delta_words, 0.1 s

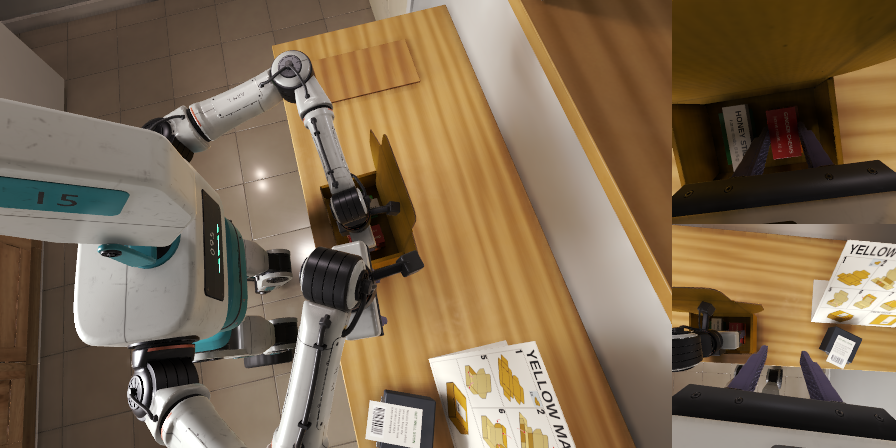R 18 676 86, 20 98 3, 14 0 -99, 60. L 7 953 283, 13 99 4, 26 0 -97, 49. Base. Camera 1852, -7 94 32, 100 8 0

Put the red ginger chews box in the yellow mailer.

R right 0 L left 1 up 1 near 1 open 15 B500500500
